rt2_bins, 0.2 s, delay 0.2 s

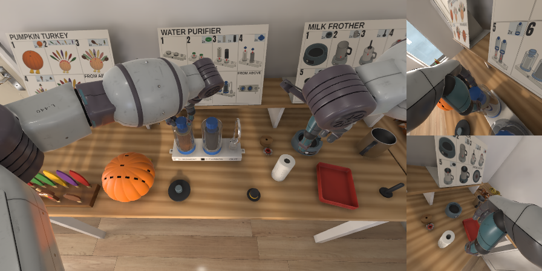R 477 -283 308, 0 0 -100, 18 -98 0, 72, tips 21 12 153, 30 104 155, 6 105 155. L 767 61 220, 1 -3 -100, -53 -85 2, 36, tips 21 -29 153, 31 -87 155, 5 -84 154. Camera 272 104 741, 60 -15 -79, -30 -95 -4

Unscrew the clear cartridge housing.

0 128 128 128 128 128 128 100 128 128 128 128 128 128 128 128 128 128 128 128 129 129 199 209 127 134 130 128 124 129 128 126 129
